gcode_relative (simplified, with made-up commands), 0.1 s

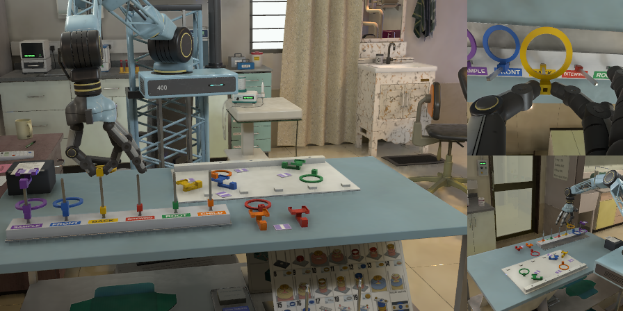R 844 -311 164, -3 6 -100, 11 99 5, 9, tips 0 -17 175, 30 96 176, 0 15 177, -30 100 175. Base. Camera 2092 -330 524, -93 26 -27, 27 96 -1

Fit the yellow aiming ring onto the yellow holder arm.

G91 G1 X-0.1 Y-0.1 Z-5.2 A0.0 B0.0 C0.0 S0.0
